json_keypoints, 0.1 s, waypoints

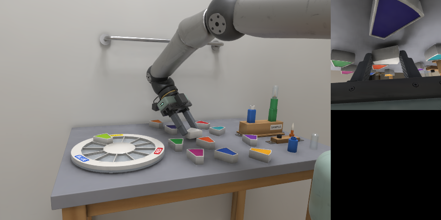R 582 162 810, -56 -33 -76, 51 -86 0, 50. Camera -70 452 1009, 94 -30 -19, -30 -95 2
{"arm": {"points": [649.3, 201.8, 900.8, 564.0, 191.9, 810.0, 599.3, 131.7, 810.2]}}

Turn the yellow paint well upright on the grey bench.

{"arm": {"points": [642.3, 197.1, 925.4, 566.4, 185.7, 828.4, 598.7, 135.2, 827.6]}}
